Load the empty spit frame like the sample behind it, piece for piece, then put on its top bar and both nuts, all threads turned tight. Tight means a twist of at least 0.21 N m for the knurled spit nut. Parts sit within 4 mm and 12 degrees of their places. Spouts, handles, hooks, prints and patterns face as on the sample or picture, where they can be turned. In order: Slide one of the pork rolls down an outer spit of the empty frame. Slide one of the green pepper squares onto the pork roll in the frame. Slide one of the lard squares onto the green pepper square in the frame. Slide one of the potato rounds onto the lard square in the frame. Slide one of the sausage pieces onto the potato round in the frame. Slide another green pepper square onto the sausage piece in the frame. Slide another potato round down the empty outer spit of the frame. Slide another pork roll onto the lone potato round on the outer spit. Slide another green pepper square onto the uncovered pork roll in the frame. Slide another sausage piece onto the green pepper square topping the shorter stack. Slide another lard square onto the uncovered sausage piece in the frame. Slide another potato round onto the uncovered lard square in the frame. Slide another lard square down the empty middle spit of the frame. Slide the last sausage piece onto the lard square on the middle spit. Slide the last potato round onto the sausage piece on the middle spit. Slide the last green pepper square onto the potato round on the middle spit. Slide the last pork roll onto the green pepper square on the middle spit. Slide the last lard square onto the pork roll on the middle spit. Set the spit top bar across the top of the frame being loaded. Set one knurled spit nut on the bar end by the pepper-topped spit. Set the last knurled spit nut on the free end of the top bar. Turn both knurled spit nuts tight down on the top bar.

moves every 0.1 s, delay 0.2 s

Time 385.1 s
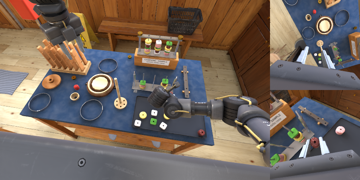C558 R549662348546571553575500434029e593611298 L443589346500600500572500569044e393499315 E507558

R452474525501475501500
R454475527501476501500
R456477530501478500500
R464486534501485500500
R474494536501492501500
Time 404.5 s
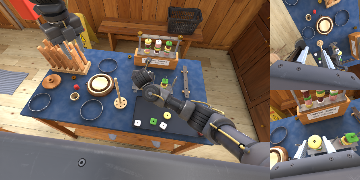C558 R514656377512571570599500484051e567623291 L443589346500600500572500569044e393499314 E507558

R501474500
R501479500
hold
R500499501
R500499500500500500462
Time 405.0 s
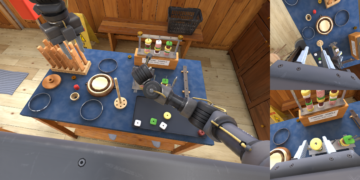C558 R514649377511571570599500484051e568621294 L443589346500600500572500569044e393499315 E507558

hold
R500500500
hold
hold
hold
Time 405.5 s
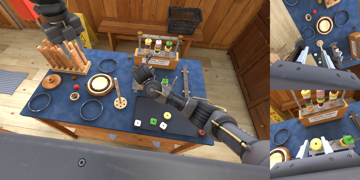C558 R514648377511571570599500484027e568621294 L443589346500600500572500569044e393499315 E507558

R500501499
R500507499
R500516500
R500528500
R500538499
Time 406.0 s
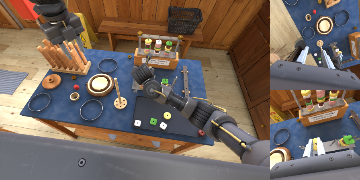C558 R514651377511571570599500484013e568622293 L443589346500600500572500569044e393499315 E507558

R501539498499500499500e492512486
R502530499
R502519499
hold
R502509499
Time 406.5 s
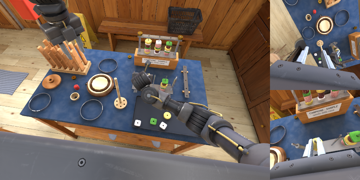C558 R514662378511570571599500484013e566625290 L443589346500600500572500569044e393499315 E507558

hold
hold
R502503500
R502497498
R500492491
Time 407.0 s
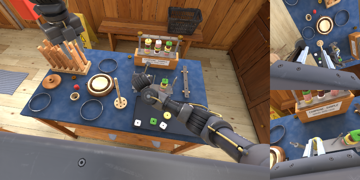C558 R514663377511569571599500484013e566625290 L443589346500600500572500569044e393499315 E507558

R498488480
R499487463499502500500
R503490450498504500531
R514501446497507501500
R524513448496510501500
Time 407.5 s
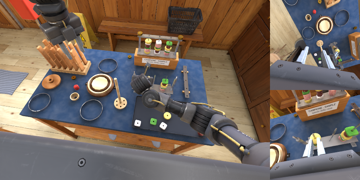C558 R513658366513571569598500482013e574621294 L443589346500600500572500569044e393499315 E507558

R529520450495513501500
R529521449494513501500e515486509
R529520448494513501500
R529519449495513501500
R528520449495513502500
